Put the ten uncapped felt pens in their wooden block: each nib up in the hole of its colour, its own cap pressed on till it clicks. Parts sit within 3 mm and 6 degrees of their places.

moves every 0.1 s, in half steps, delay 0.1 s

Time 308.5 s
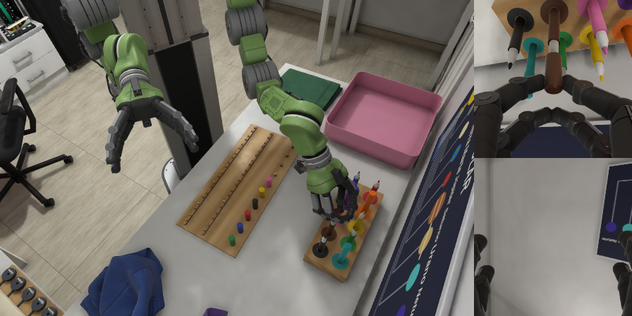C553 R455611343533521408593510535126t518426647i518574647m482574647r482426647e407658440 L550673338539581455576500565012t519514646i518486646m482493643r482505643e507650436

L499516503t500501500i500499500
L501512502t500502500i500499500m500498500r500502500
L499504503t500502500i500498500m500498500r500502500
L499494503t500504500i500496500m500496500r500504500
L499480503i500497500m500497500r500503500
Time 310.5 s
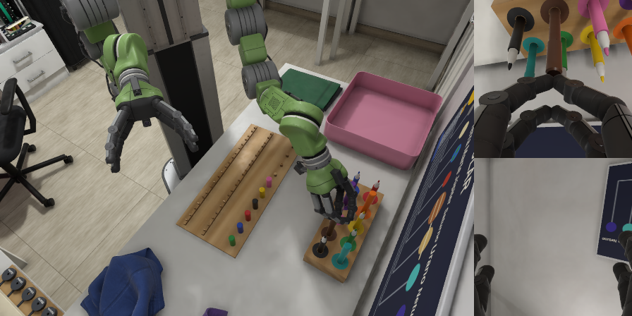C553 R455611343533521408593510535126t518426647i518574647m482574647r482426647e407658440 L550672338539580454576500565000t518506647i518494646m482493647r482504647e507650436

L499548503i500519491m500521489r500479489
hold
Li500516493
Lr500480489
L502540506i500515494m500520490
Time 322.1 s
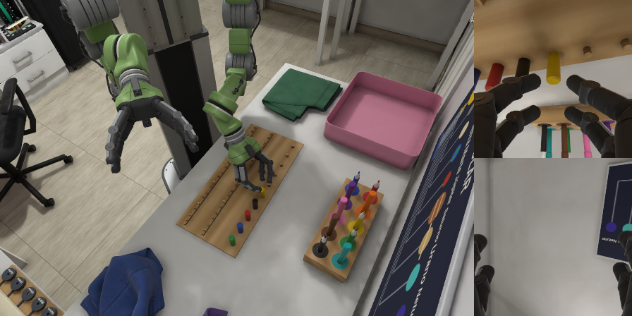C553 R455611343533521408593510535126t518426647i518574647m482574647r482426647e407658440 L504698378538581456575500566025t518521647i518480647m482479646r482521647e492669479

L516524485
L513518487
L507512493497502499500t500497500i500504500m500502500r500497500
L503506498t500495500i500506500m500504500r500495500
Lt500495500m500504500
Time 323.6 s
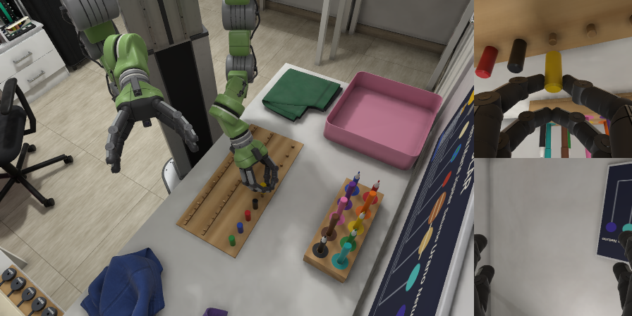C553 R455611343533521408593510535126t518426647i518574647m482574647r482426647e407658440 L510691373539581456574500567011t518514646i518486646m482493643r482505643e492668472

L564406467500486500500
L580414459500484500500
L590422455500484500500
L595434452500484500500
L599442451500484500500
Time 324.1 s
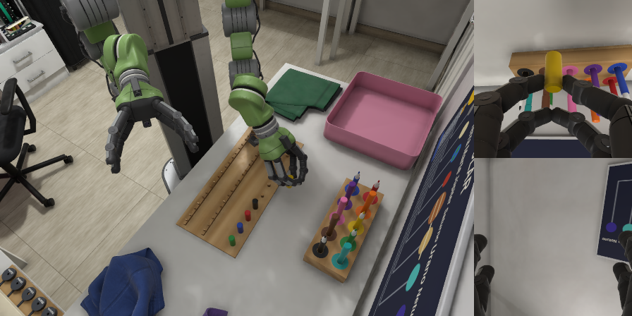C553 R455611342533521408593510535126t518426647i518574647m482574647r482426647e407658440 L531670362544581462564501577011t518514646i518486646m482493643r482505643e497659451

L603450449499484498500
L606460447499484498500
L607474444499484498500
L605486445499484498500
L590508455499486498500
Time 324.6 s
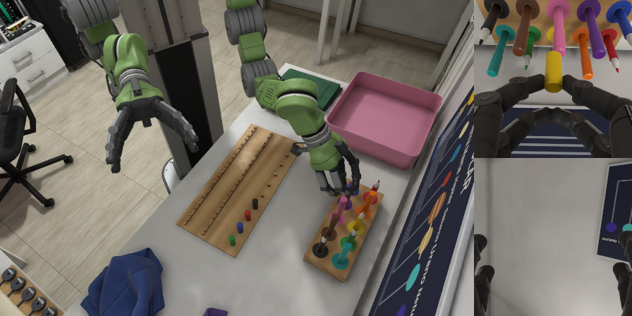C553 R455611342533521408593510535126t518426647i518574647m482574647r482426647e407658440 L560661347550581470552500585011t518514646i518486646m482493643r482505643e509645432

L567524467497490499500
L538534481
L516532492499498498500
L502522499
hold
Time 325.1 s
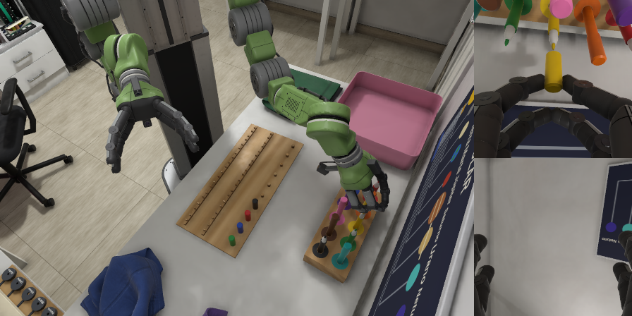C553 R455611343533521408593510535126t518426647i518574647m482574647r482426647e407658440 L570668342552581472547500588011t518514646i518486646m482493643r482505643e514642429

hold
hold
hold
hold
L498502504
L498508504499500498500
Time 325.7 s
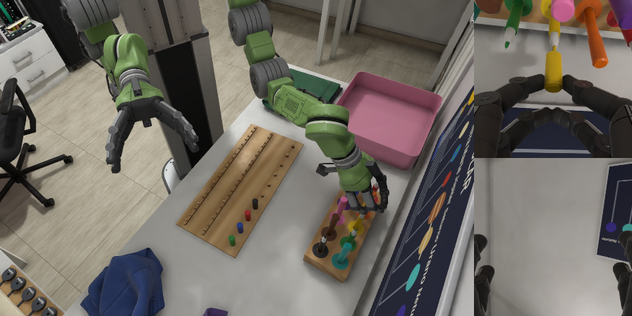C553 R455611342533521408593510535126t518426647i518574647m482574647r482426647e407658440 L570668342552581472548500588011t518514646i518486646m482493643r482505643e513643429

L498520501
L498528501t500489496i500516494m500507497r500493497
L499528503t500496499i500506498m500503499r500497499
L499524503t500501500i500499500m500499500r500501500
L499518503t500501500i500499500m500499500r500501500
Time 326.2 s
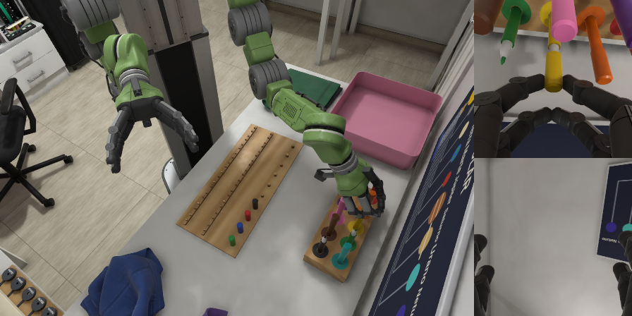C553 R455611342533521408593510535126t518426647i518574647m482574647r482426647e407658440 L570675342552580472548500588013t518515647i518486647m482493643r482506643e513645430

L499512503t500502500i500498500m500498500r500502500
L499502503t500502500i500498500m500498500r500502500
L498494501t500504500i500496500m500495501r500507501
L498480501m500492502r500509502
L499472503t500496500i500504500m500497503r500503503
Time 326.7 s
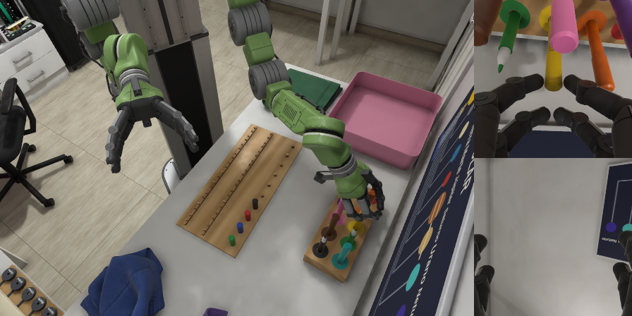C553 R455611343533521408593510535126t518426647i518574647m482574647r482426647e407658440 L570676342552580472548500588020t518518647i518482647m482489644r482510644e513645431

L499472503
L499478503502500499500t500494500i500506500r500498502
Lt500494500i500506500m500504501r500496501
Lt500494499i500506499m500504500r500495500
Lt500494500i500506500m500505500r500494500
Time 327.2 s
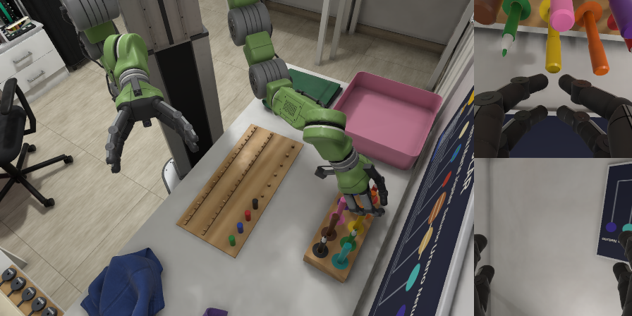C553 R455611343533521408593510535126t518426647i518574647m482574647r482426647e407658440 L570671342553580472548499588005t518510647i518489647m482488647r482510647e513644430

L499500503t500494500i500506500m500505500r500494500
L499502503i500505500m500505500
L499502503t500499500i500502500m500503500r500498500
L498502501t500494497i500508496m500507497r500492496
L498506501t500495498i500507497r500493497
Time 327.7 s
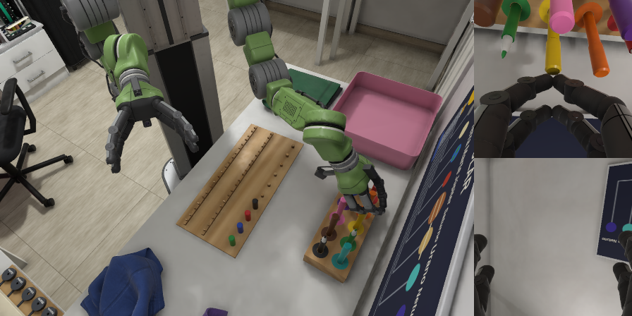C553 R455611343533521408593510535126t518426647i518574647m482574647r482426647e407658440 L570671342553580472548499588000t518507647i518493648m482492647r482506648e513644430

L499514503i500507497r500493497
L499524503t500495498
L498534504t500493497i500510496m500509496r500490496
L499544506t500491496i500511495m500510495r500488494
L500546504i500512495m500512495r500487494
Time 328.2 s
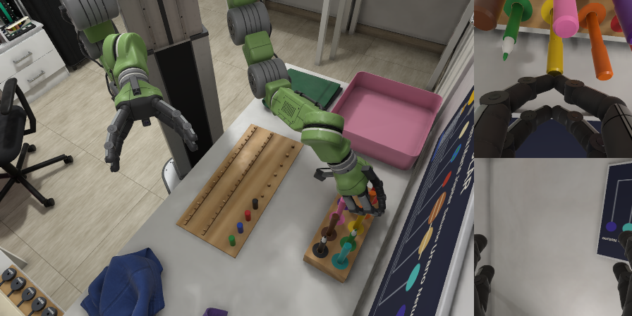C553 R454610343533521408593510535126t518426647i518574647m482574647r482426647e407658440 L569672342554579471548500588000t518507647i518495646m482493646r482505647e513645430

Lt501489495i500513495m500513494r500486493
Lt501488494i500513495m500514493r500485492
Lt501487494i500514495m500515493r500484492
L502536506
L502516506t501493496i500507497m500509495r500491495
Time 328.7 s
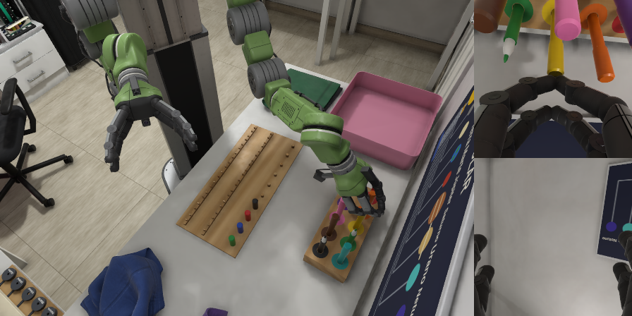C553 R454611343533521408593510535126t518426647i518574647m482574647r482426647e407658440 L569673342553579471548500588000t517507647i518496644m482494646r482504646e513644430

L502494506t501504499i500494501m500496499r500505499
L503482505t501512499i500484502m500487500r500515500
L496472505t500513500i500484502m500487501r500515501
L474470514497504499500t500510500m500489501r500512501
L451476524500508500500
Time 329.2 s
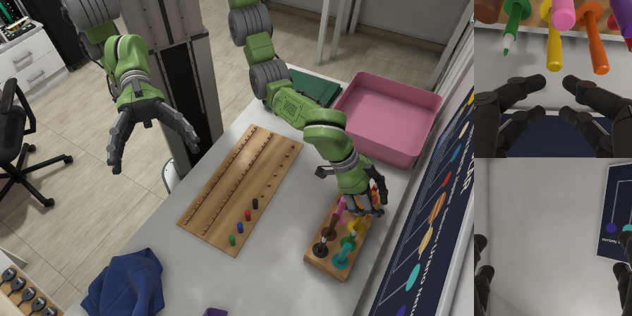C553 R455611342533521408593510535126t518426647i518574647m482574647r482426647e407658440 L567669343552580471549500587022t518519647i518481647m482482647r482518647e512644430

L427496534500512500500
L406514538500516500500
L397530544500518500500
L395536543501520502500
L396542545501520502500
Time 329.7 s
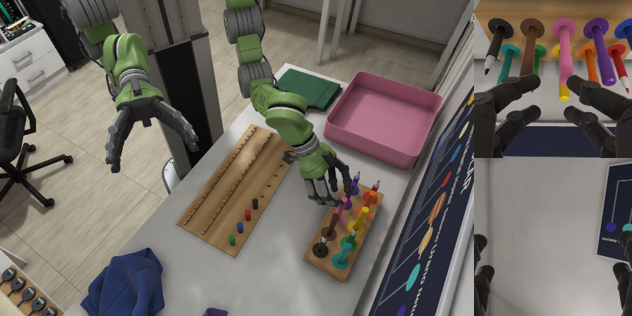C553 R455611342533521408593510535126t518426647i518574647m482574647r482426647e407658440 L544673353547580464561500579025t518521646i518479647m482479647r482520647e501656444

L396544545500520500500
L396548542500520500500
L396550542501520502500
L398552541501520502500
L402552540501520502500
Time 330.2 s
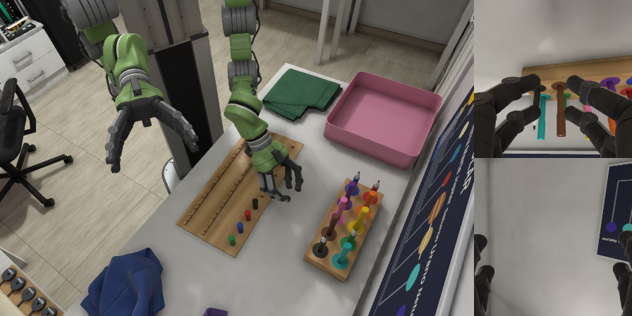C553 R455611343533521408593510535126t518426647i518574647m482574647r482426647e407658440 L519684362541580457573500568025t518521646i518479647m482479647r482520647e494663459

L409552536501518502500
L422548530501514502500
L446538520499510503500
L469526510
L486512504500502500500
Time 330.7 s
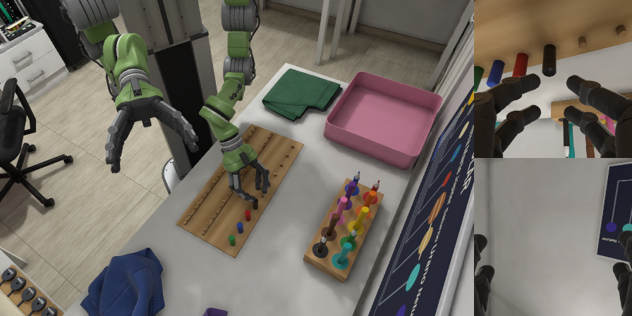C553 R455611343533521408593510535126t518426647i518574647m482574647r482426647e407658440 L499696369534581452581500558025t518521646i518479647m482479647r482520647e491668472

hold
hold
hold
L505506497
L510516489
L513522483
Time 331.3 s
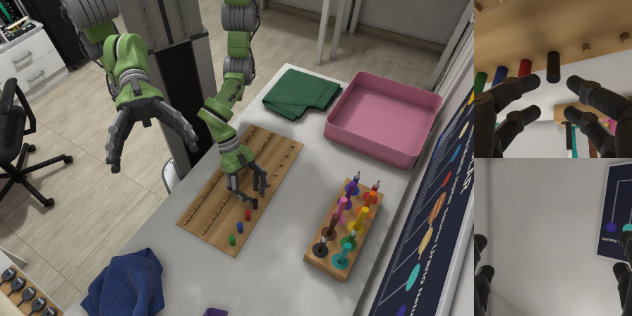C553 R455611343533521408593510535126t518426647i518574647m482574647r482426647e407658440 L498698369534581452582500558025t518521646i518479647m482479647r482520647e491668472

L514522481
L510518486
L507512493t500498500i500503500m500503500r500497500
L503504498t500496500i500505500m500505500r500495500
L502500499i500505500r500495500
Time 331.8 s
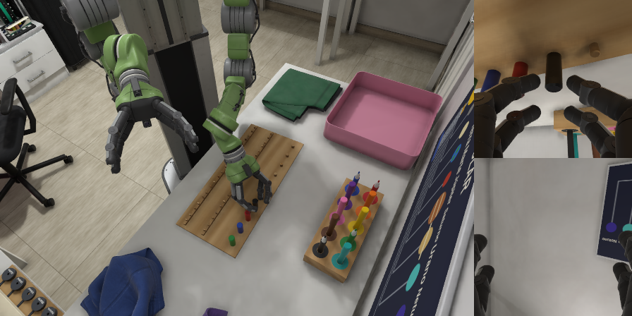C553 R455611342533521408593510535126t518426647i518574647m482574647r482426647e407658440 L501703365534581452582500558025t518520646i518480647m482480647r482520647e491668470

L500500500t500496500i500506500m500505500r500495500
Lt500496500i500505500m500505500r500496500
Lt500496500
Lt500497499i500506498m500504498r500495498
L499498503t500493497i500513494m500510495r500489495
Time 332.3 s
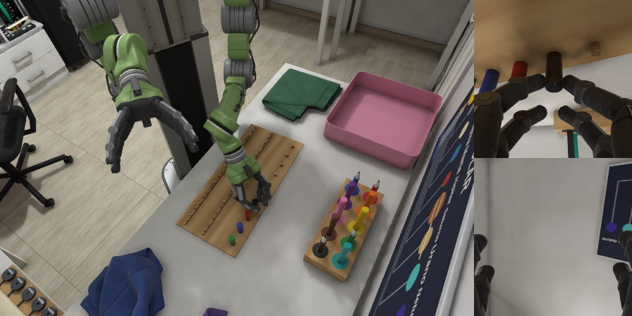C553 R455611342533521408593510535126t518426647i518574647m482574647r482426647e407658440 L501703365534581452582500558015t518515647i518485648m482487647r482513647e491668469

L499488503t500488494i500520490m500516492r500483491
L501472502t500487494i500520490m500514493
L507446496498496501500t500486494i500520492m500512495r500488495
L514424489500490500500i500519492
L529414475500484500500
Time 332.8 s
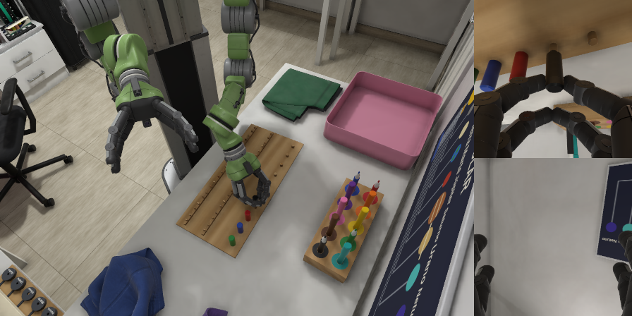C553 R455611342533521408593510535126t518426647i518574647m482574647r482426647e407658440 L502697364534581452581500558012t518515646i518487646m482494643r482505643e491668468

L545414460500480500500
L560422445500478500500
L569434437500478500500
L576446433500478500500
L579456431500478500500
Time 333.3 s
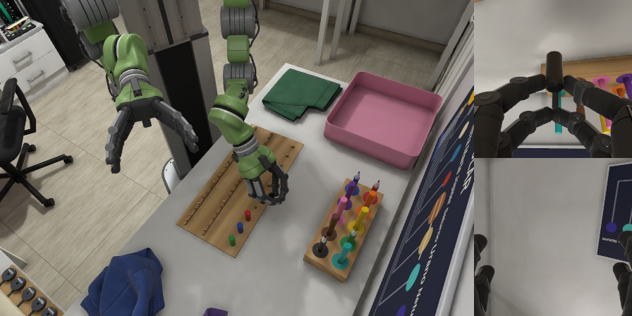C553 R455611342533521408593510535126t518426647i518574647m482574647r482426647e407658440 L517675351543581460568501573012t518515646i518487646m482494643r482505644e493656444

L581464430500478500500
L581470430499478498500
L576478433499480498500
L565486442497484499500
L546496461498490501500
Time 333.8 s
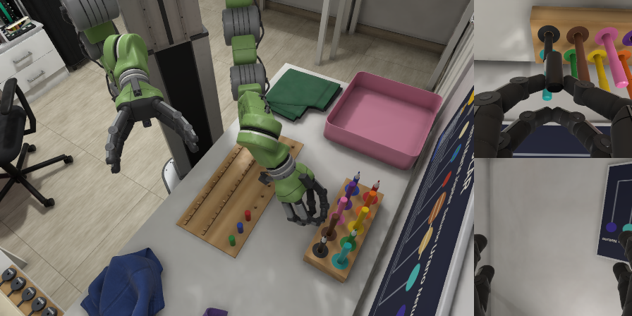C553 R455611342533521408593510535126t518426647i518574647m482574647r482426647e407658440 L538668332550581470552500585012t518515646i518487646m482494643r482505644e500639423

L528502477
L511502491
L503500501
hold
hold
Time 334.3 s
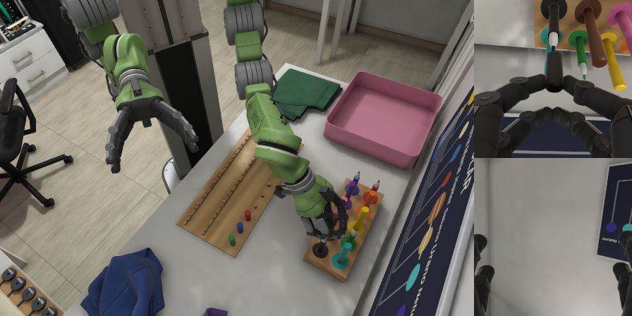C553 R455611343533521408593510535126t518426647i518574647m482574647r482426647e407658440 L543668328550581471550500587012t518515646i518487646m482494643r482505644e502636420

L499504498501500497500
L499510498
L497520499
L498528501t500490496i500515494m500509496r500491496
L499528503t500496499i500505499m500503499r500497499
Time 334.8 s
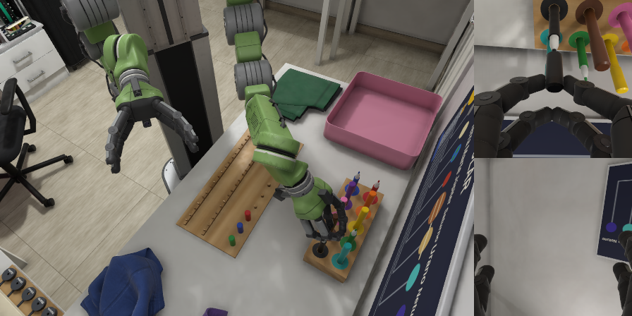C553 R455611342533521408593510535126t518426647i518574647m482574647r482426647e407658440 L543671327551581471550499587012t518515646i518487646m482494643r482505644e502637420

L499524503500500500500t500501500i500499500m500499500r500501500
L499518503t500501500i500499500m500499500r500501500
L499510503t500502500i500498500m500498500r500502500
Lt500502500m500498500r500502500
L501494502t500504500i500496500m500496500r500504500
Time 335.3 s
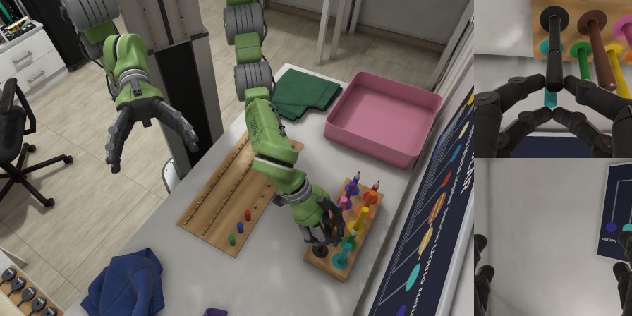C553 R455611342533521408593510535126t518426647i518574647m482574647r482426647e407658440 L543676327551581471550499587017t518517646i518485647m482492644r482507644e502638421

L502482503m500495500r500505500
L500472504t500497500i500504500m500498503r500502503
L500472504
L499478503r500499502
L501488502t500495500i500506499m500504500r500495500
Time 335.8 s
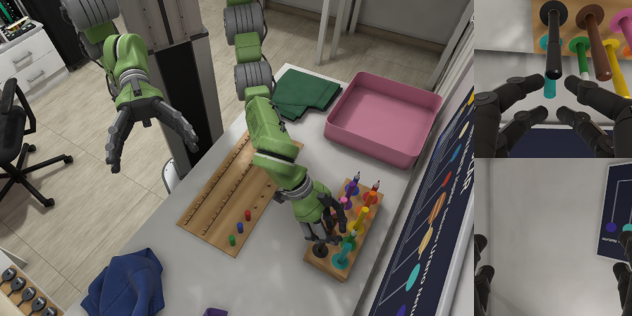C553 R455611342533521408593510535126t518426647i518574647m482574647r482426647e407658440 L543672327551581471550499587016t518517646i518485647m482488646r482512646e502637420

Lt500495500i500506500m500506500r500494500
Lt500495500
L499500503t500495500i500505500m500505500r500496500
L499502503t500495500i500505500
L499502503t500495500
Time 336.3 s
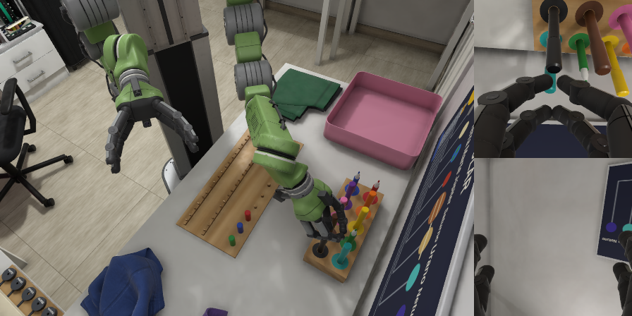C553 R455611342533521408593510535126t518426647i518574647m482574647r482426647e407658440 L543671327551581471550499587002t518510646i518492647m482493647r482507647e502637420

L499504503t500497500i500501500
L499506503t500496498i500507496m500509496r500491496
L499514503i500507497m500508497r500492497
L499524503i500507497m500508497
L500534504m500508497r500492497
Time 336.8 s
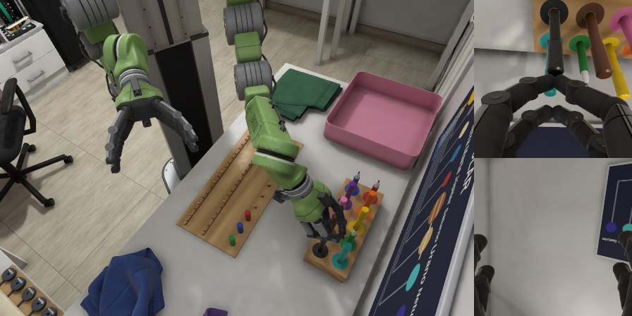C553 R455611343533521408593510535126t518426647i518574647m482574647r482426647e407658440 L543672327552580471550500587000t518508647i518496646m482494647r482506647e502637420

L502544506t501491496i500512495m500515493r500485493
L502546506t501485494i500518492m500522489r500478489
Lt501484493i500519491m500523488r500477488
hold
hold
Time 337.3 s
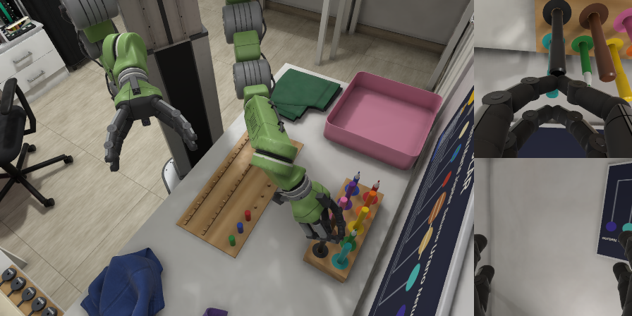C553 R454610343533521408593510535126t518426647i518574647m482574647r482426647e407658440 L543673326552580470550500587000t518509647i518498645m482495647r482505647e502637420

L503518508t501486494i500515493m500519490r500481490
L503496508t501496497i500502498m500506495r500494495
L502484506t501508499i500486502m500490499r500510499
L492480510t500512500i500482502m500485500r500515500
L467488526499504498500
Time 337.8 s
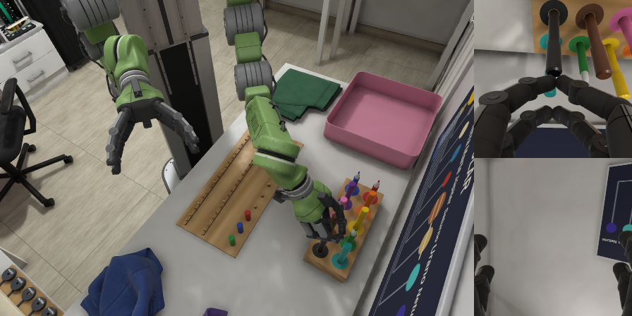C553 R455611342533521408593510535126t518426647i518574647m482574647r482426647e407658440 L543672327551581472550499587003t518511646i518493645m482492646r482508646e502637420

L442506544499510498500m500491501
L420524557500516500500t500502500r500504500
L407538563500520500500
L401550567500520500500
L399554569500522500500
